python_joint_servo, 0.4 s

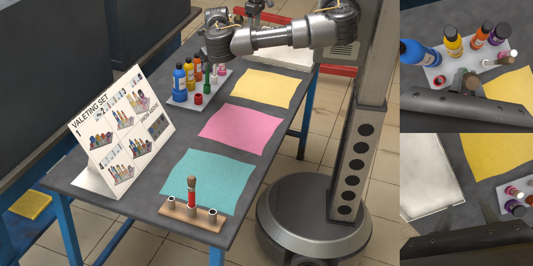R joints 106 52 -116 132 -73 -2 8, 393 -332 192, 0 0 -100, 35 94 0, 59. L joints 79 14 -90 98 -68 -26 123, 543 -1 146, 30 -30 -91, -70 -71 0, 17. Torso joints 803. Base. Camera 217 1698 1110, 16 -78 -60, -98 -21 0
right.servo_j([1.851, 0.914, -2.032, 2.307, -1.280, -0.032, 0.132])
right.gripper.move(0.059)
left.servo_j([1.375, 0.236, -1.569, 1.706, -1.179, -0.454, 2.144])
left.gripper.move(0.017)
torso.move(0.803)
base.move(0.000, 0.000, 0.000)

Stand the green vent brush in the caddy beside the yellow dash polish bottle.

left.servo_j([1.354, 0.235, -1.577, 1.690, -1.158, -0.470, 2.119])
left.gripper.move(0.013)
